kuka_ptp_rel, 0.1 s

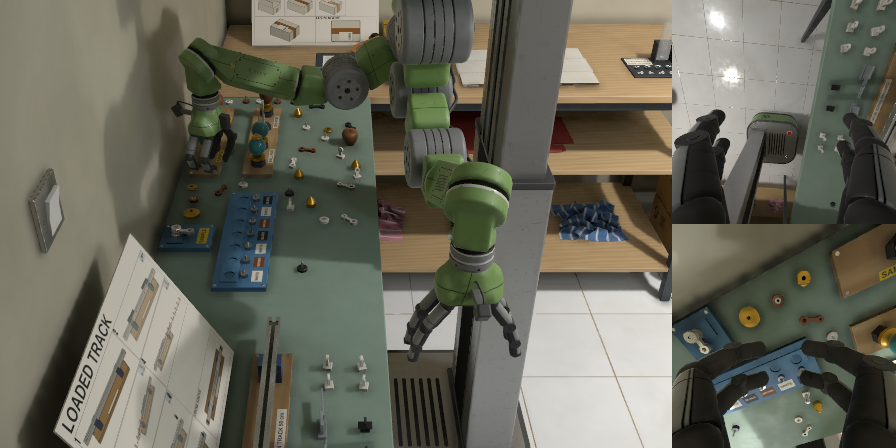R joints -7 -2 48 63 125 141 -114, 516 -144 105, -1 0 -100, -41 -91 1, 34, tips 18 -25 131, 18 25 131, -18 25 130, -18 -25 130. L joints 94 -31 92 55 111 158 -160, 53 565 210, 0 0 -100, 100 7 0, 126, tips 18 74 147, 18 -74 147, -18 -74 147, -18 74 147. Torso joints 744. Base. Camera 230 1458 1016, 1 -83 -56, -100 0 -1

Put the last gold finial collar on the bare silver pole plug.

R: PTP_REL {A1 -0.76, A2 3.98, A3 -4.58, A4 -0.99, A5 2.04, A6 -2.73, A7 9.26}
R: GRIP(33.6)
